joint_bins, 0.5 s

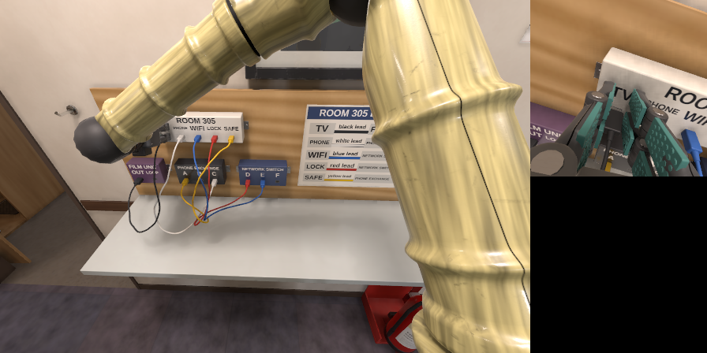R joints 138 -2 61 105 63 75 119, 744 223 317, 93 -9 -35, -9 -100 0, 20. Torso joints 559. Head -7 36. Camera 136 -11 573, 80 -10 -59, -13 -99 0

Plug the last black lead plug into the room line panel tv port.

126 120 121 121 123 139 136 0 128 128 128
